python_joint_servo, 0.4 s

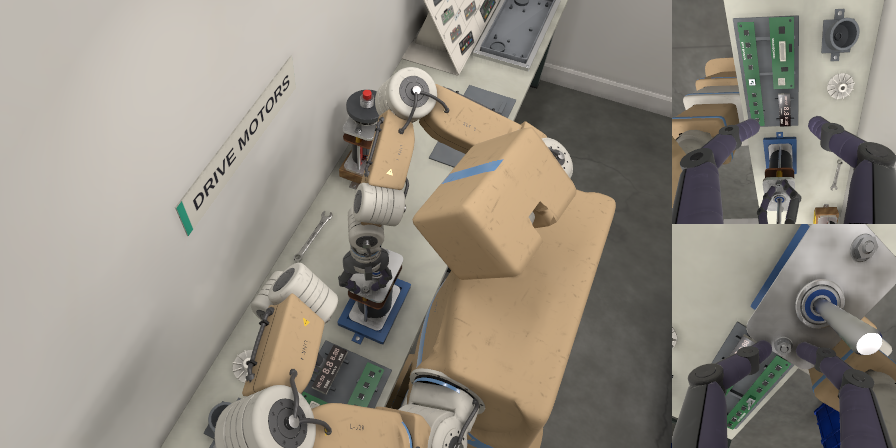R joints 120 -5 -108 112 -61 19 -6, 275 -35 182, 0 0 -100, -83 -56 0, 23, tips 0 -20 146, 0 19 147. L joints 144 31 -112 127 -69 40 5, 296 218 316, 0 0 -100, 100 1 0, 46, tips 0 31 146, 0 -31 146. Torso joints 487. Base. Camera 3 551 1388, 28 -48 -83, -89 -45 -4
right.servo_j([2.088, -0.095, -1.879, 1.960, -1.058, 0.324, -0.104])
right.gripper.move(0.023)
right.move_thumb(0.000, -0.020, 0.146)
right.move_index(0.000, 0.019, 0.147)
left.servo_j([2.518, 0.549, -1.953, 2.208, -1.202, 0.695, 0.080])
left.gripper.move(0.046)
left.move_thumb(0.000, 0.031, 0.146)
left.move_index(0.000, -0.031, 0.146)
torso.move(0.487)
base.move(0.000, 0.000, 0.000)

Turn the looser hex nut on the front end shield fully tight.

right.servo_j([2.088, -0.095, -1.879, 1.960, -1.058, 0.323, -0.100])
right.gripper.move(0.011)
right.move_thumb(0.000, -0.014, 0.146)
right.move_index(0.000, 0.014, 0.147)
